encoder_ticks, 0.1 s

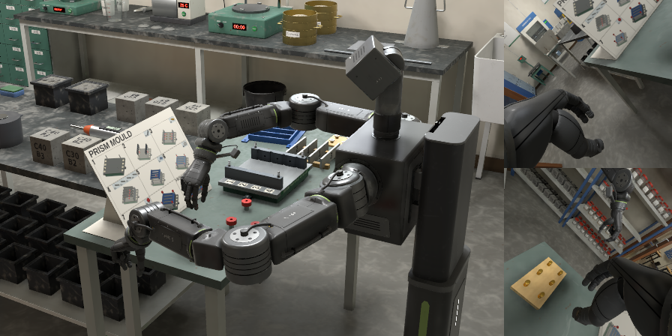R joints 91 11 -93 72 111 -56 -37, 544 93 933, 4 -1 -100, -1 100 -1, 34, tips 12 16 104, 20 62 105, 5 63 105, -8 33 55, -18 33 50. L joints 77 79 -81 98 84 -49 5, 533 406 897, 0 0 -100, -97 26 0, 34, tips 13 -16 104, 20 -62 105, 6 -63 106, -9 -34 55, -18 -33 50. Torso joints 654. Base. Camera -427 1540 1815, 44 -80 -41, -88 -48 -1
3088,2179,994,2865,3308,1411,1627,34,12,16,104,20,62,105,5,63,105,-8,33,55,-18,33,50,2919,2950,1123,3160,3006,1495,2100,34,13,-16,104,20,-62,105,6,-63,106,-9,-34,55,-18,-33,50,654,0,0,2048

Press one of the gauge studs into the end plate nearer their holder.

3088,2178,994,2865,3308,1411,1627,39,12,10,105,19,70,107,4,55,102,-8,33,55,-18,33,50,2919,2950,1123,3159,3006,1495,2099,34,13,-16,104,20,-62,105,6,-63,106,-9,-34,55,-18,-33,50,654,0,0,2048
